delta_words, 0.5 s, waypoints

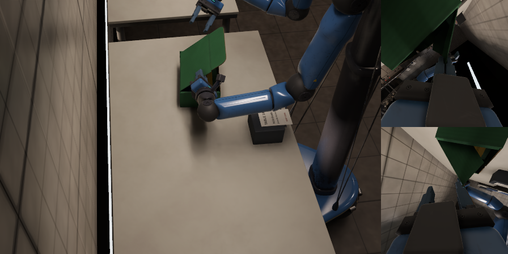R 31 1198 1582, -44 41 -80, 84 49 -21, 55. L 34 1256 1357, -10 16 98, -65 -76 6, 7. Base. Camera 2299, 0 75 66, 100 0 0

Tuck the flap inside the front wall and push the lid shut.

R right 26 up 30 near 55 tipaway 25 cw 16 tipright 9 L right 3 down 5 tipleft 3 close 7 B500500500
